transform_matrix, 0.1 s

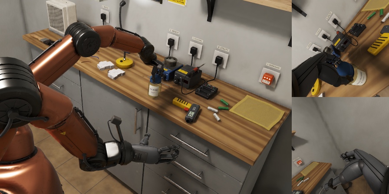R 508 18 1094, 59 76 -28, 79 -61 1, 81, tips 13 -11 103, 17 86 105, 4 89 105, -11 90 102. L 563 563 992, -1 0 -100, -66 -75 0, 45, tips 18 -10 104, 18 -68 105, 3 -69 105, -11 -62 102. Camera 373 -574 1668, 11 82 -57, 99 -9 6
right matrix: 0.168 0.789 0.591 0.508 0.229 -0.614 0.755 0.018 0.959 0.008 -0.283 1.094; gripper: 0.081; thumb: 0.013 -0.011 0.103; index: 0.017 0.086 0.105; middle: 0.004 0.089 0.105; ring: -0.011 0.090 0.102
left matrix: 0.748 -0.663 -0.006 0.563 -0.664 -0.748 0.002 0.563 -0.006 0.003 -1.000 0.992; gripper: 0.045; thumb: 0.018 -0.010 0.104; index: 0.018 -0.068 0.105; middle: 0.003 -0.069 0.105; ring: -0.011 -0.062 0.102

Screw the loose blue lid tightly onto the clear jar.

right matrix: 0.165 0.778 0.606 0.511 0.225 -0.628 0.745 0.002 0.960 0.014 -0.278 1.097; index: 0.017 0.090 0.104
left matrix: 0.747 -0.664 -0.006 0.563 -0.664 -0.748 0.003 0.563 -0.007 0.002 -1.000 0.986; gripper: 0.031; thumb: 0.018 -0.045 0.095; index: 0.017 -0.048 0.101; middle: 0.004 -0.058 0.103; ring: -0.011 -0.059 0.102
